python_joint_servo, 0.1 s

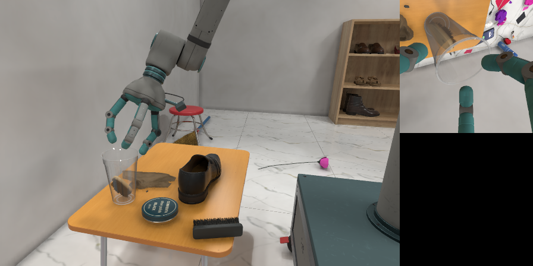R joints 10 89 5 59 -113 -34 49, 727 54 466, 26 48 -84, 40 74 54, 70, tips 0 -67 179, 30 17 179, -29 17 179. Camera 377 665 705, 22 -93 -30, -97 -24 1
arm.servo_j([0.169, 1.557, 0.087, 1.033, -1.973, -0.595, 0.855])
arm.gripper.move(0.070)
arm.move_thumb(0.000, -0.067, 0.179)
arm.move_index(0.030, 0.017, 0.179)
arm.move_middle(-0.029, 0.017, 0.179)

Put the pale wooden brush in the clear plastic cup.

arm.servo_j([0.169, 1.478, 0.102, 1.101, -1.976, -0.595, 0.855])
arm.gripper.move(0.071)
arm.move_index(0.030, 0.017, 0.180)
